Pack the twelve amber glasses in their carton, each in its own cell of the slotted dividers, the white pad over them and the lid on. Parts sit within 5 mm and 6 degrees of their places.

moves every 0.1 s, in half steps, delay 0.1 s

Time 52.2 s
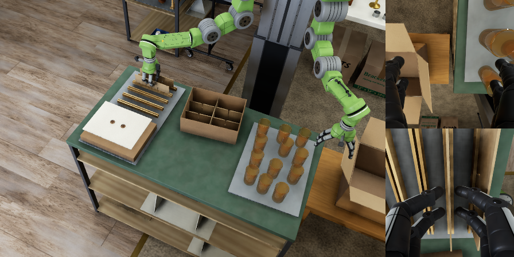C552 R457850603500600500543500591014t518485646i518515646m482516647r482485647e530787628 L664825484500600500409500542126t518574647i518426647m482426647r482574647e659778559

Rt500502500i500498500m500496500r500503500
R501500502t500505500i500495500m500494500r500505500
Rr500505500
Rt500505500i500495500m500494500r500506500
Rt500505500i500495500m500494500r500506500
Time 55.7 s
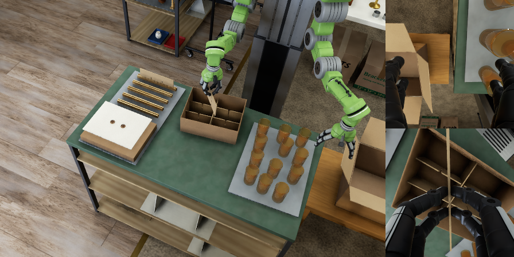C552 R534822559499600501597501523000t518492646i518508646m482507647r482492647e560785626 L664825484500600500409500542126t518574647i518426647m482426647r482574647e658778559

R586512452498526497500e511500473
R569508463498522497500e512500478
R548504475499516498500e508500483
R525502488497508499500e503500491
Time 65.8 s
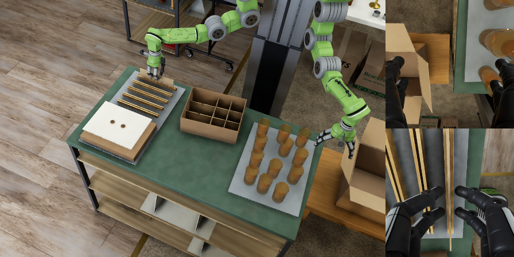C552 R463850615499600500542500591014t519485646i518515647m482515646r482484647e538786634 L664825484500600500409500542126t518574647i518426647m482426647r482574647e659778559

Rt500505500i500495500m500496500r500506499
hold
Rt500505500i500495500m500496500r500506500
Rt500505500i500495500m500496500r500505500
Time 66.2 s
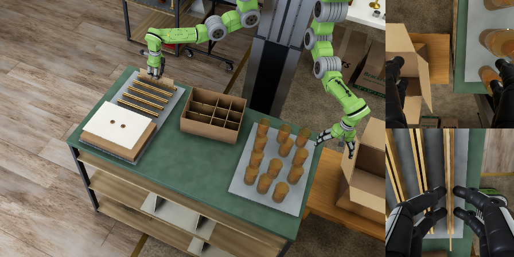C552 R463850615499600500542500591005t519490646i518511647m482512646r482490646e538786634 L664825484500600500409500542126t518574647i518426647m482426647r482574647e659778559

Rt500505500i500495500m500496500r500505500
Rt500505500i500495500m500496500r500505500
Rt500499500i500500499m500496500r500501500
Rt500503498i500495497m500497498r500504498
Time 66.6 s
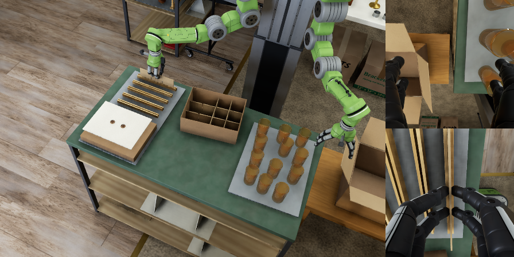C552 R463850615499600500542500591000t519493647i518509648m482509647r482493647e538786634 L664825484500600500409500542126t518574647i518426647m482426647r482574647e659778559

Rt500505497i500491496m500494497r500507496
Ri500492497
hold
R501488502
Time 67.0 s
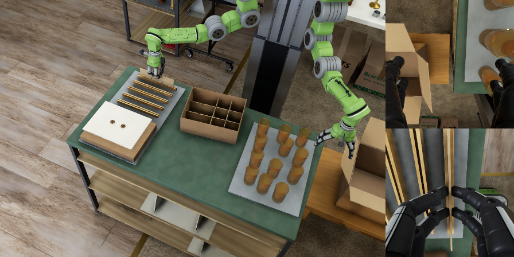C552 R463850615499600500542500591000t519493646i518508646m482509646r482493646e538786634 L664825484500600500409500542126t518574647i518426647m482426647r482574647e659778559

R501468502
R501444502
R501420502
R502402499500504500500
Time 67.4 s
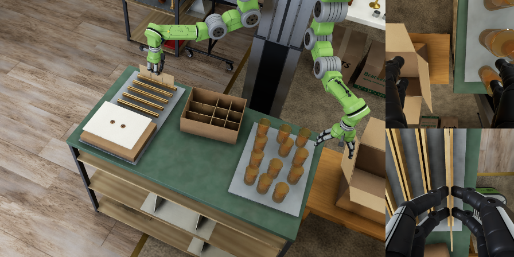C552 R463842615499600500542501591000t519493646i518508646m482509646r482493646e538784634 L664825484500600500409500542126t518574647i518426647m482426647r482574647e659778559

R504394492501512497500e487466494
R515408473501520497500e488478486
R526434442499530498500
R536462418499536498500
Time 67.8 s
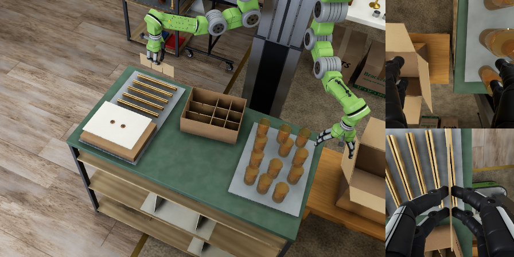C552 R466820608499600499555501584000t519493646i518508646m482509646r482493646e537777632 L664825484500600500409500542126t518574647i518426647m482426647r482574647e659779559

R544484408501538497500
R550496406502538499500
R554500408500538500500
R560500414497538499500
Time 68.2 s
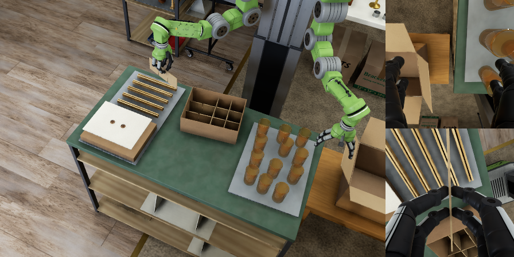C552 R475818590499600501574500567000t519493646i518508646m482509646r482493646e539778627 L664825484500600500409500542126t518574647i518426647m482426647r482574647e659779559

R567504421499538498500
R577508432499538498500e527510482
R584510439497538499500e533508492
R589512445497536499500e535510498
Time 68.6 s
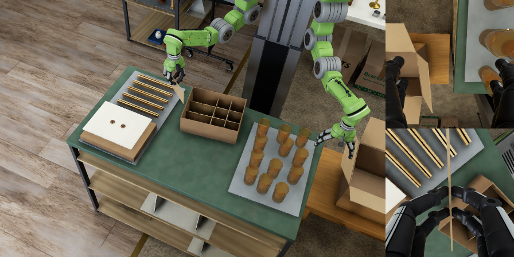C552 R493820571499600500592501539000t519493646i518508646m482509646r482493646e546781622 L664825484500600500409500542126t518574647i518426647m482426647r482574647e659778559

R592512450499536498500
R594512456499538498500e531514499
R589514460499536498500e529508500
R576512466499530498500e523504502
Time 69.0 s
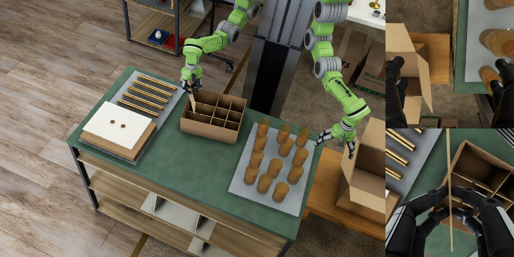C552 R510822562499600500599501516000t519493646i518508646m482509646r482493646e552783622 L665825484500600500409500542126t518574647i518426647m482426647r482574647e659779559

R557508474499524498500
R535504484499516498500
hold
R501500502
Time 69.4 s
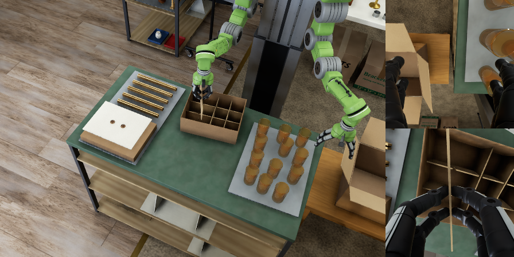C552 R521824556499600500600501500000t519493646i518508646m482509646r482493646e556785621 L665825484500600500409500542126t518574647i518426647m482426647r482574647e659779559

hold
hold
hold
hold
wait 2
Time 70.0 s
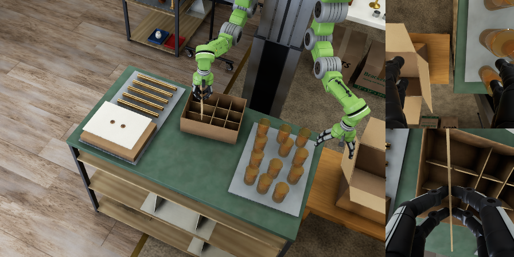C552 R521824556500600500600500500000t519493646i518508646m482509646r482493646e556785621 L665825484500600500409500542126t518574647i518426647m482426647r482574647e659779559

R499500506
R499504506500502500500
R501512504e500502500
R499518503500502500500e501502502
R501520502500516500500
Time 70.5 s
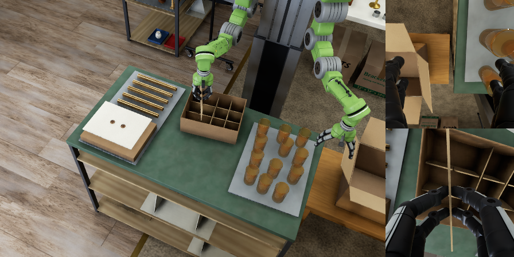C552 R521827557500600500600500499000t519493646i518508646m482509646r482493646e556785622 L664825484500600500409500542126t518574647i518426647m482426647r482574647e659778559

R501518502500530500500
R499518503500536500500
R501518504497536499500
R501520504497522499500
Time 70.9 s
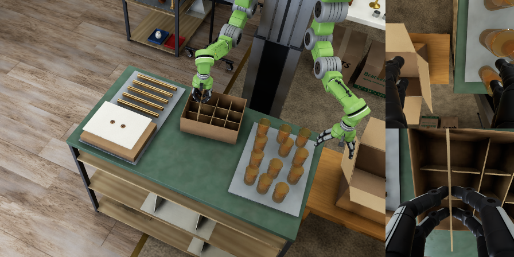C552 R521831557500600500597500474000t519493646i518508646m482509646r482493646e556789623 L664825484500600500409500542126t518574647i518426647m482426647r482574647e659778559

R499520503
R501520502
R499522503
R499524503500500500500m500493497r500506498
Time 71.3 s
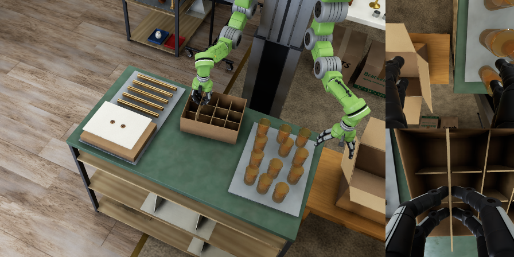C552 R521835557500600500596500471000t519493646i518508646m482509646r482493646e556792623 L665825484500600500409500542126t518574647i518426647m482426647r482574647e659778559

R499530503
R501536502
R501540502
R499538503
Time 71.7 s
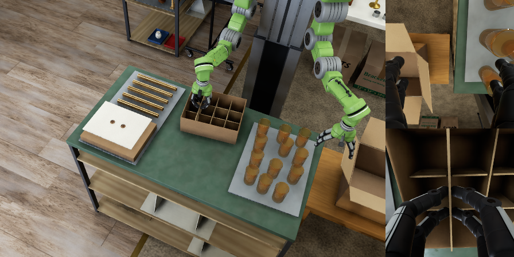C552 R521844557500600500596500471000t519493646i518508646m482508646r482493647e557796624 L664825484500600500409500542126t518574647i518426647m482426647r482574647e659778559

R499534503
R499528503
R499520503
R499512503
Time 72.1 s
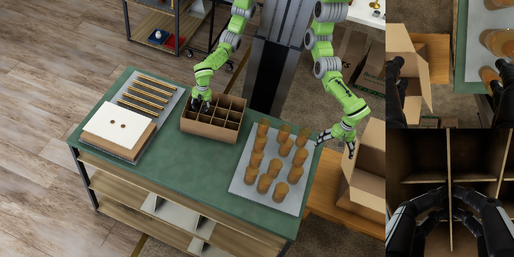C552 R521850557500600500596500471000t519493646i518508646m482508646r482493647e557799624 L664825484500600500409500542126t518574647i518426647m482426647r482574647e659778559

R501508502
hold
R499500503
hold
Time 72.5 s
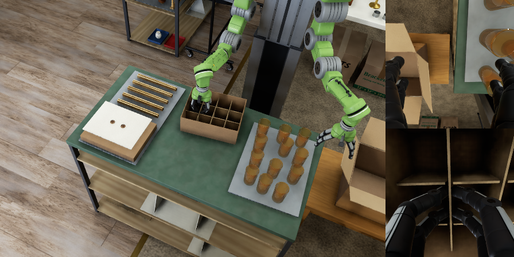C552 R521851557500600500596500471000t519493646i518508646m482508646r482493647e557799624 L665825484500600500409500542126t518574647i518426647m482426647r482574647e659778559

hold
Rt500504499i500495499m500495498r500505498
Rt500501499i500498499m500498499r500502499
Rt500499500i500501500m500501500r500499500
Ri500501500m500501500
Rt500498500i500502500m500502500r500498500
Rt500497500i500503500m500503500r500497500
Rt500494500i500506500m500506500r500493500
Rt500494500i500505500m500505500
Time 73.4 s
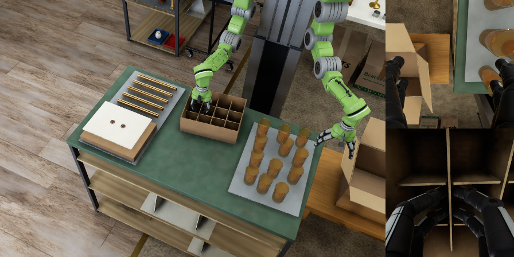C552 R521852557500600500596500471007t519489646i518512647m482512646r482489647e557799625 L664825484500600500409500542126t518574647i518426647m482426647r482574647e659778559

Rm500503500
hold
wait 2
Lt500513493i500486493m500503500r500497500
Lt500522486i500481489m500513503r500487503
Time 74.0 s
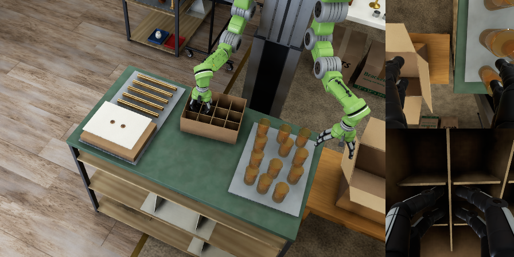C552 R521851557500600500596500471015t519485646i518515647m482515646r482485647e557799625 L665825484500600500409500542126t518574647i518426647m482426647r482574647e659778559

Lt500522485i500481489m500513503r500487503
Li500483488m500514503r500486503
Lt500505496m500511501r500489501
Li500491493m500509500r500491500
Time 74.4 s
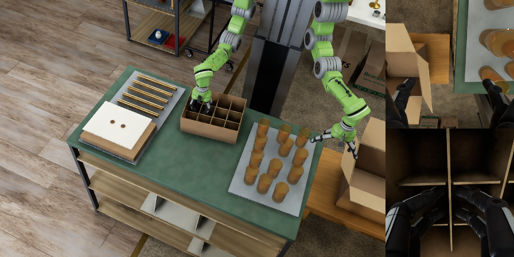C552 R521851557500600500596500471015t519485646i518515647m482515646r482485647e557799625 L665825484500600500409500542126t518598631i518403633m482441650r482559650e659778559

Lm500507500r500493500
Lm500507499r500493499
Lm500507499r500493499
Lm500507499r500493499
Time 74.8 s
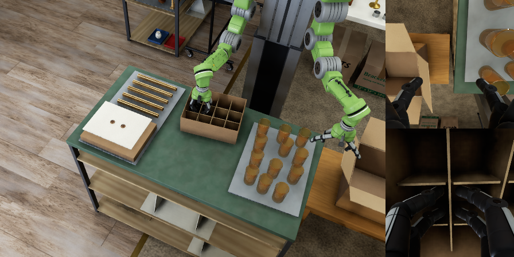C552 R521851557500600500596500471015t519485646i518515647m482515646r482485647e557799625 L665825484500600500409500542126t518598631i518396628m482451649r482549649e659778559

Lm500507498r500493498
Lm500506498r500494498
Lm500505498r500495498
hold
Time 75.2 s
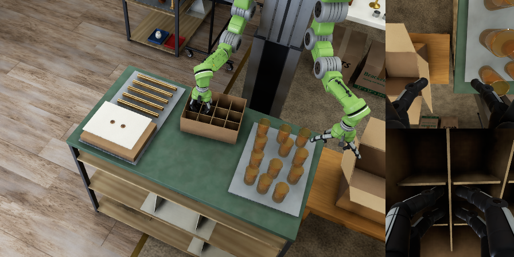C552 R521851557500600500596500471015t519485646i518515647m482515646r482485647e557799625 L665825484500600500409500542126t518598631i518396628m482458647r482542647e659778559

hold
L501496504
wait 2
L499498503
hold
R501488502 L489498495498498501500
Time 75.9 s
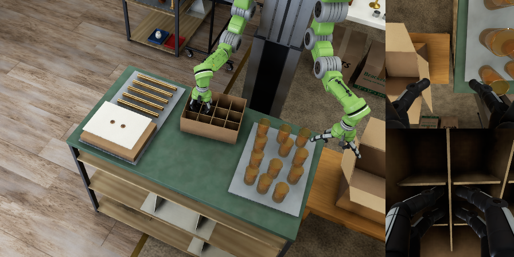C552 R521851557500600500596500471015t519485646i518515647m482515646r482485647e557799625 L665825484500600500409500542126t518598631i518396628m482461646r482539646e659778560

R501466502 L474496483497496502500
R499442503 L457496471492492503500
R498424504 L439496456489488502500
R480426516502506499500 L428498450488486503500
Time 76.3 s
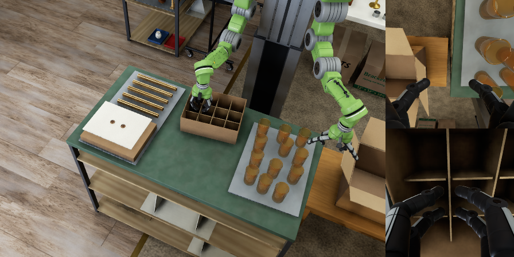C552 R521842557500600499596500471015t519485646i518515647m482515646r482485647e557795624 L657825479499600497408500538126t518598631i518396628m482461646r482539646e656777556

R451446538502518499500 L423498446486486504500
R426470555500528500500 L421500447486486504500
R415490564500530500500 L421504447484486506500
R411498569503530501500 L420506445484486506500e469504472
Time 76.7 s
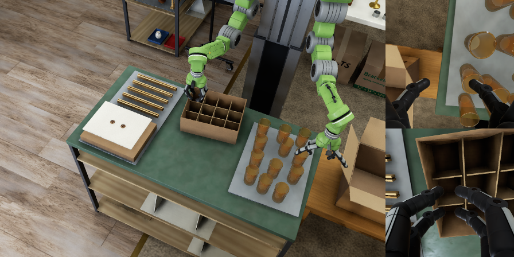C552 R512833564500600499592500460015t519485646i518515647m482515646r482485647e554791625 L643825468497599489404500529126t518598631i518396628m482461646r482539646e651776551

R411498569503530501500e475486505 L423510446485486503500e466502470
R414498570501530502500e485484503 L423512446485486503500e463498470
R416498573501530502500 L422514444483486504500
R420500578501530502500 L425518446483486504500
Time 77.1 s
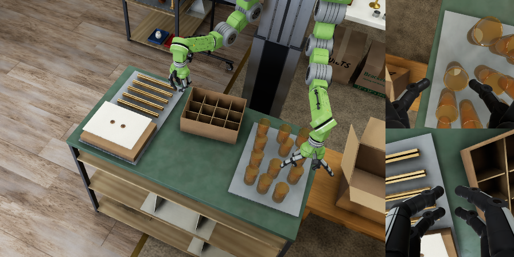C552 R490832580500600500578500438015t519485646i518515647m482515646r482485647e548789627 L623828454496597478401500517126t518598631i518396628m482461646r482539646e642775542

R424500580501530502500 L427518448482486502500
R430500586500530500500 L434518455484488501500
R434500588500530500500 L451514466488490501500
R439498592501530502500 L472508480
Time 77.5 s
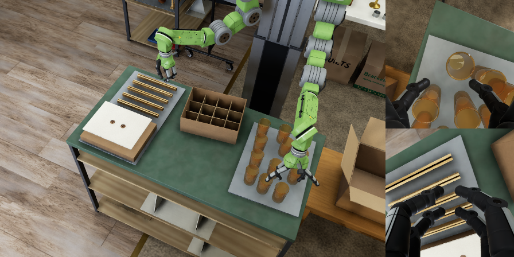C552 R473832598501600499562499422015t519485646i518515647m482515646r482485647e540789630 L608832442498595468400500507126t518598631i518396628m482461646r482539646e633771535

R445498594502530503500 L490502492496498501500
R450496598501530502500
R456498599503530501500
R457498601503530501500
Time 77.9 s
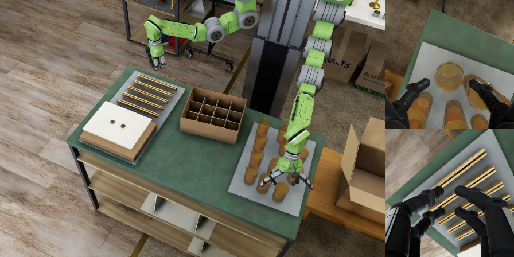C552 R461832619501600499543499410015t519485646i518515647m482515646r482485647e533788635 L605833440499594466400501506126t518598631i518396628m482461646r482539646e632770534

R459500600501530502500
R463498585501526502500
R474498566501520502500
R485498542501512502500
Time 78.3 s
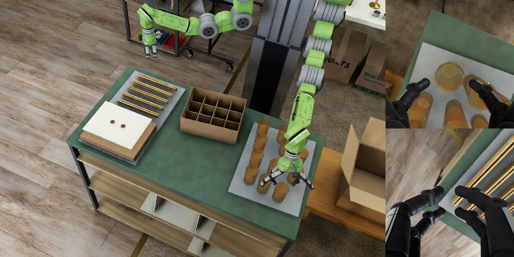C552 R452833639501600499523499403015t519485646i518515647m482515646r482485647e527787641 L605833440499594466400501506126t518598631i518396628m482461646r482539646e632770534

R497498517
hold
hold
hold
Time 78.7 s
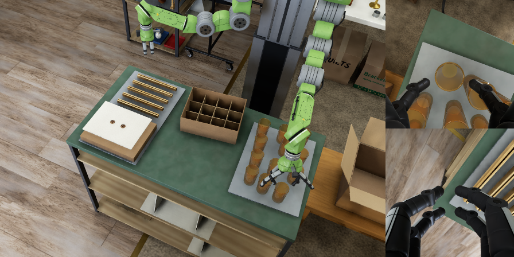C552 R451832642500600500519500402015t519485646i518515647m482515646r482485647e526787641 L605833440499594466400501506126t518598631i518396628m482461646r482539646e632770534

hold
hold
R503498501 L504500502
R504498499
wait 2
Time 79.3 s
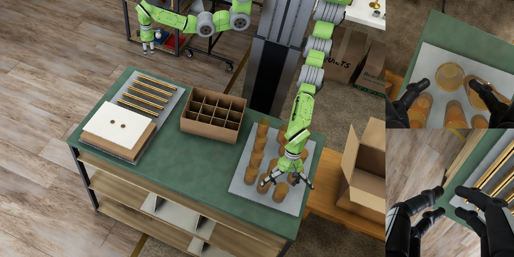C552 R451833642500600500519500402015t519485646i518515647m482515646r482485647e526787641 L606833440499594466400501506126t518598631i518396628m482461646r482539646e633770534

hold
L502510499499500503500
L501522497
L502528499
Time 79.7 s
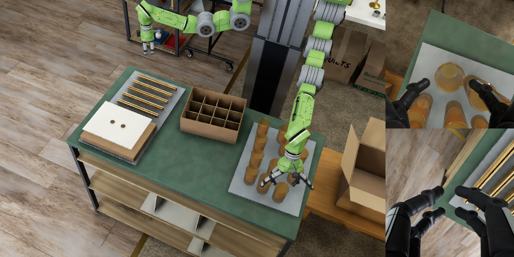C552 R451833642500600500519500402015t519485646i518515647m482515646r482485647e526787641 L606835440498594466400500506126t518598631i518396628m482461646r482539646e633771534

L502530499
L504530502
L502524503
L502514503
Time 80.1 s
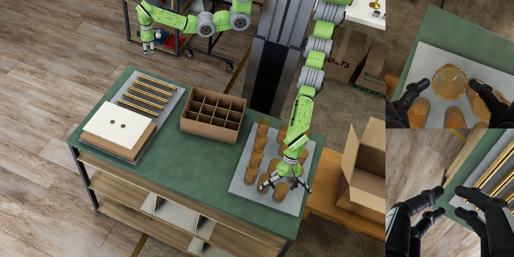C552 R451833642500600500519500402015t519485646i518515647m482515646r482485647e526787641 L606842439498594466400500506126t518598631i518396628m482461646r482539646e632772533

hold
hold
Lm500510500r500490500
Lm500514500r500486500
Lm500514500r500486500
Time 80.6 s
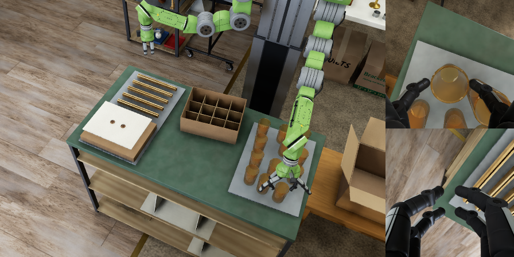C552 R451833642500600500519500402015t519485646i518515647m482515646r482485647e526787641 L605843440498594466400499506126t518598631i518396628m482465647r482535647e632772533

Lm500514500r500486500
Lm500515499r500485499
hold
hold
hold
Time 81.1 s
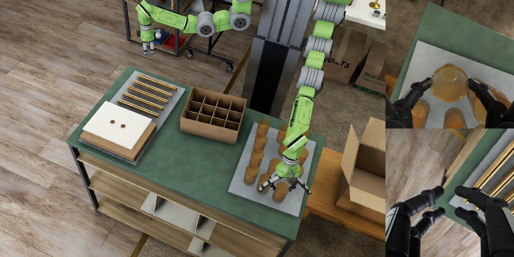C552 R451833642500600500519500402015t519485646i518515647m482515646r482485647e526787641 L605843440498594466400499506126t518598631i518396628m482467648r482534648e632772533

hold
L503480501
L503458501500502500500
L500428500500508500500
L501406504500514500500
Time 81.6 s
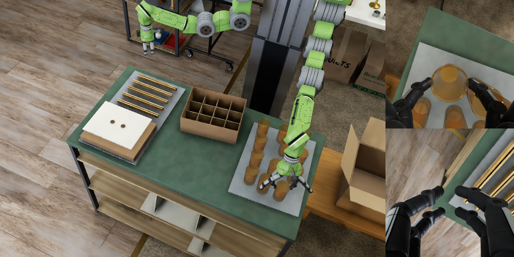C552 R451833642500600500519500402015t519485646i518515647m482515646r482485647e526787641 L605835439497594466400500508126t518598631i518396628m482466649r482534649e633770534

L498394508500520500500
L491396518500522500500
L471420543501522502500e495490521
L452450568503522501500e487512535
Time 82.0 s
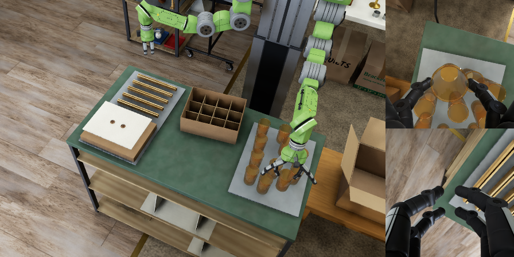C552 R451832642500600500519500402015t519485646i518515647m482515646r482485647e526787641 L603816442492594466402500522126t518598631i518396628m482466649r482534649e634766536

R501498502 L442474582502520499500
L438490587502520499500
L438498590502522499500
L437498588503522501500
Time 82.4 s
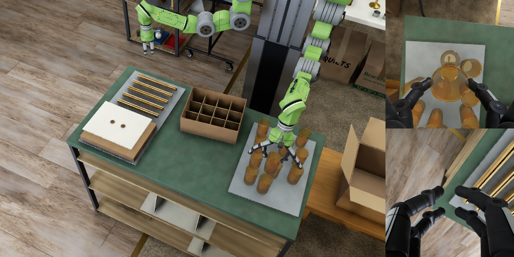C552 R451833642500600500519500402015t519485646i518515647m482515646r482485647e526787641 L588811463487594468408500539126t518598631i518396628m482466649r482534649e630773550

L437498588503522501500
L438500590503522501500
L438502590503522501500
L438502590502522499500
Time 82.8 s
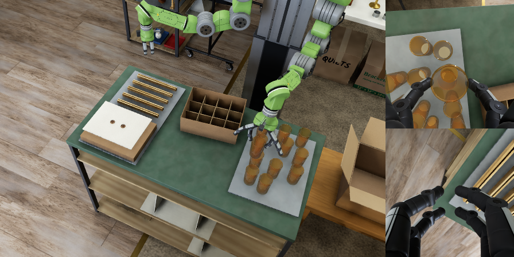C552 R451832642500600500519500402015t519485646i518515647m482515646r482485647e526787641 L576811480482594470414500551126t518598631i518396628m482466649r482534649e629775558

Re499498498 L438502590502522499500e485516539
L437504588501522502500
L437506588501522502500
L439504589503520501500
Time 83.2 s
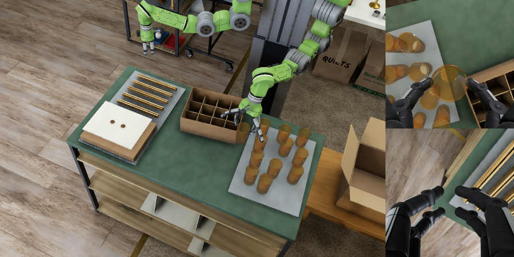C552 R451832642500600500519500402015t519485646i518515647m482515646r482485647e526786641 L561812499478594473424500565126t518598631i518396628m482466649r482534649e626779567

L440506591503520501500
L441506588500522500500
L443508584500522500500
L446506577503520501500
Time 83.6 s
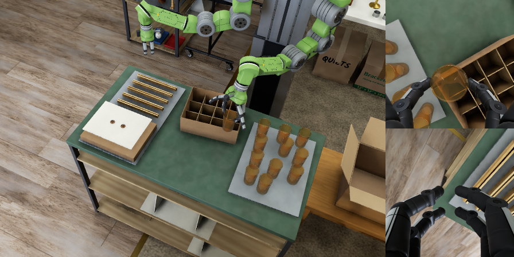C552 R451832642500600500519500402015t519485646i518515647m482515646r482485647e526786641 L547814518474594477435501576126t518598631i518396628m482466649r482534649e623780575

L457504562503514501500
L472502545501510502500
L487500523
hold
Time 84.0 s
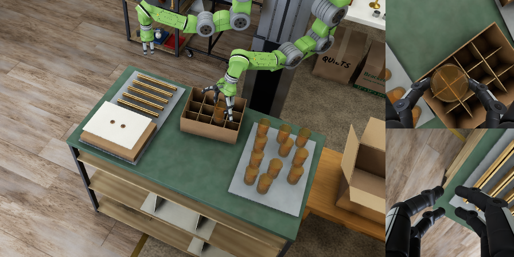C552 R451833642500600500519500402015t519485646i518515647m482515646r482485647e526786641 L538815531472594481443500582126t518598631i518396628m482466649r482534649e620780579

hold
L506496501500502500500
hold
hold
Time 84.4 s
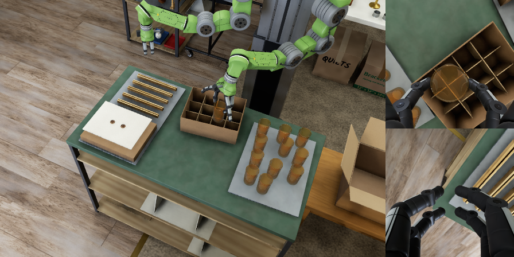C552 R451832642500600500519500402015t519485646i518515647m482515646r482485647e526786641 L538815531472594481444500583126t518598631i518396628m482466649r482534649e620780579

L501510502
L501522502
L504536502500498500500
L504546502
